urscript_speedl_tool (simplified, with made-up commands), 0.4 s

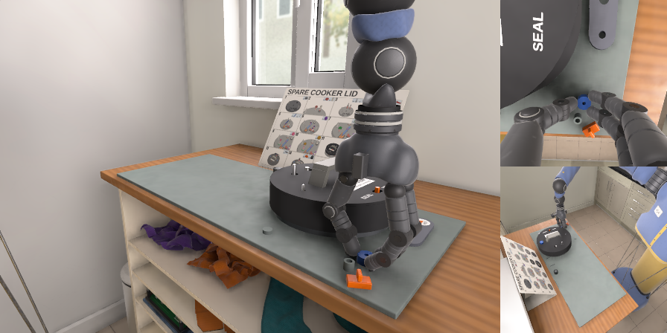R 173 246 413, 2 100 -1, 70 -2 -71, 16, tips 0 -22 177, 15 17 178, -15 16 179. Base. Camera 278, 0 27 96, 100 1 0

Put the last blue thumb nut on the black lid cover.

speedl(in_tool([-0.001, -0.002, -0.016, 0.00, 0.00, 0.00]), a=5)
rq_move(255)
set_thumb([0.000, 0.012, -0.004])
set_index([0.000, -0.006, -0.004])
set_middle([0.000, 0.002, -0.003])
set_base([0.000, 0.000, 0.000])
